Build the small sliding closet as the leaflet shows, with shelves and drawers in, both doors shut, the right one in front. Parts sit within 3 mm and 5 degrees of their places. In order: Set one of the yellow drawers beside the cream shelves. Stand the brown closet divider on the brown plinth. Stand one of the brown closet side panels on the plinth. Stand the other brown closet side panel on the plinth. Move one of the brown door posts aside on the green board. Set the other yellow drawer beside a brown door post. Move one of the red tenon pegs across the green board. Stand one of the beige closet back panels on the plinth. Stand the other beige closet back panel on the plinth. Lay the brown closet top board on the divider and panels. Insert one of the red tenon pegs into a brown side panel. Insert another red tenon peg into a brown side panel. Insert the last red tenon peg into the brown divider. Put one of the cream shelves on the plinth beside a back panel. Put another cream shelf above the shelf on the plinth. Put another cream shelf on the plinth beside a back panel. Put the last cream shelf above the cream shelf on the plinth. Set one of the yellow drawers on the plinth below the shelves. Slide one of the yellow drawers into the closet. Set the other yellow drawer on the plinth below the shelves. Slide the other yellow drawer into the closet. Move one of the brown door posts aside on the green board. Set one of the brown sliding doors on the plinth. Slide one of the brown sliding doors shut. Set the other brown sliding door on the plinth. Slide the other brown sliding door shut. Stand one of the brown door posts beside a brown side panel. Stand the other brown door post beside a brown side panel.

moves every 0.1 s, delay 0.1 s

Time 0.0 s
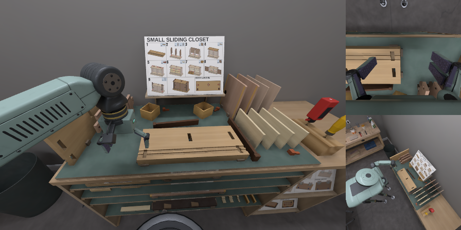C537 R458589316500600500400500494120e415548239

hold
R500497500
R500491500e500491500
R500484500e500483500
R500482500e500481500
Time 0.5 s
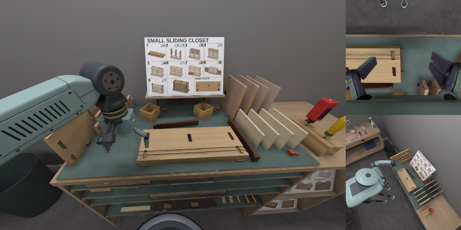C537 R458589316500600500400500494120e415547239

R500488500e500488500
Re500495500
hold
hold
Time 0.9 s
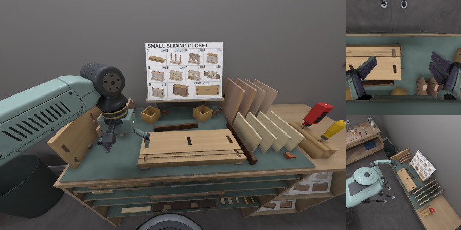C537 R458589316500600500400500494120e415547239

hold
R503499502500499498500
R507498505500498495500
R514496509500497490500
R519495511500496486500
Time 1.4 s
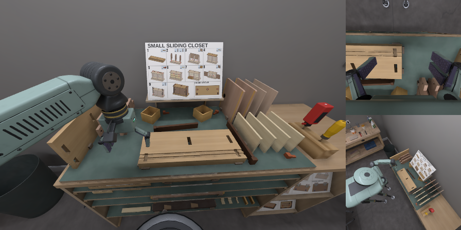C537 R461588318507600500401507491120e414549241

R523494514500495484500
R525493515500495482500e495511512
R525493515500495482500e495511510
R524492515500494482500
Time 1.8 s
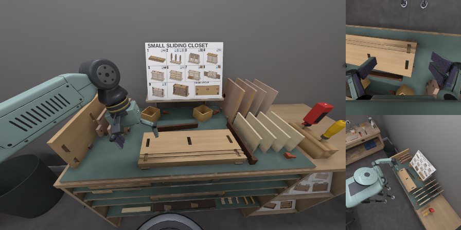C537 R471585324531595501406531484120e412553246

R524492516500494482500
R525493516500494482500
R525493516501494481500
R524492515501494481500e495520507
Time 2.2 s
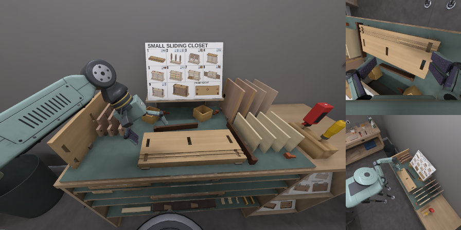C537 R481582331555583505419554477120e409561251

R524492515501495482500e496518508
R525492515500494482500
R525492515500494482500
R524492515501494482500
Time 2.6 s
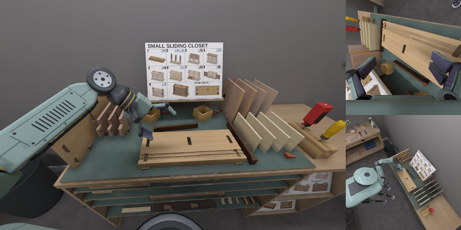C537 R490579336572569510436571471120e408569255

R524492516501494482500
R523492516500494482500e498524508
R522492515500495482500e499523508
R521493513501495484500
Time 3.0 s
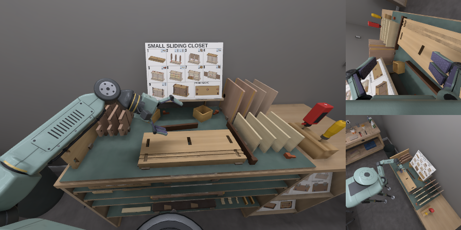C537 R501575344587546517461586467120e407579259

R516495510501496488500
R510497506500497492500
hold
hold
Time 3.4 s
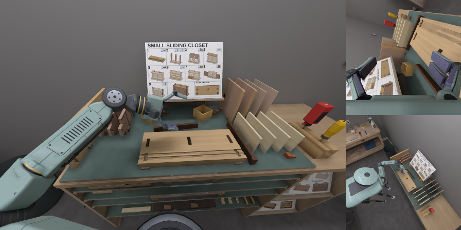C537 R506574347592534521474590466120e407584261

R500499500
hold
R500500500
hold
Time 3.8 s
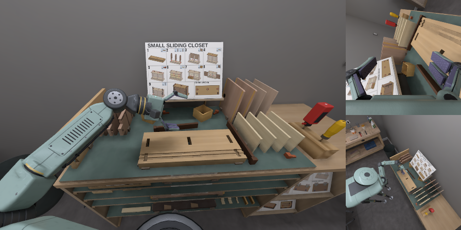C537 R506573347591534521474590466120e407584261

B496501500
B484505500
B469509500
B456513500
B451514500
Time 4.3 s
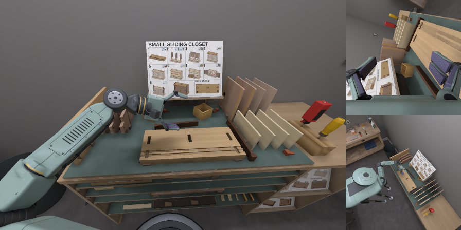C537 R506574346592534521474590466120e406584257

B456513500
B468510500
B484505500
hold
